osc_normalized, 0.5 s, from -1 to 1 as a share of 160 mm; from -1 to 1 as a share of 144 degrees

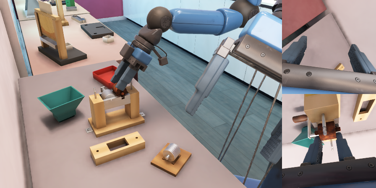R 544 -128 147, 61 14 -78, -22 98 0, 33. L 473 339 321, 56 18 -81, 75 -53 40, 94. Base. Camera 631 536 504, -20 -84 -51, -97 24 -1

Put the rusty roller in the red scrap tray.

[-0.014, -0.262, 0.196, -0.003, 0.004, -0.037, 0.99, 0.000, 0.000, 0.000, 0.000, 0.000, 0.000, -1.00, 0.000, 0.000, 0.000]
